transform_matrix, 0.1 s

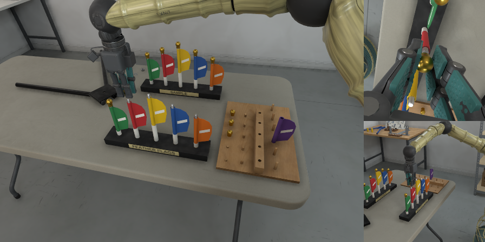R 877 30 990, 0 -1 -100, 75 -66 0, 17. Camera 235 129 1394, 68 -31 -66, -45 -89 -5
matrix: 0.659 0.752 0.001 0.877 0.752 -0.659 -0.005 0.030 -0.003 0.004 -1.000 0.990; gripper: 0.017

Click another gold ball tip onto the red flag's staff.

matrix: 0.659 0.752 0.003 0.879 0.752 -0.659 -0.009 0.031 -0.005 0.008 -1.000 0.973; gripper: 0.000
